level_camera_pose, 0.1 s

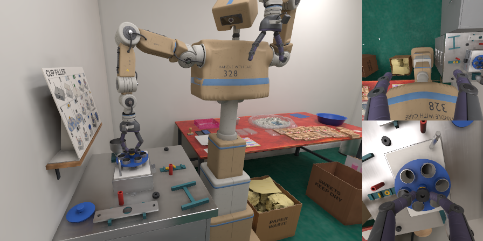R -235 386 768, 0 100 0, -100 0 6, 23, tips 0 -20 146, 0 20 147. L 349 -30 771, 0 100 0, -97 0 -25, 126, tips 0 75 146, 0 -74 147. Base. Camera 1409, 0 30 95, 100 0 0
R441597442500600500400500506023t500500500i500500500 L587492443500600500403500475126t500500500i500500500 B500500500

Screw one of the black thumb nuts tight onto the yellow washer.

R441597442500600500401500517008t500514495i500481493
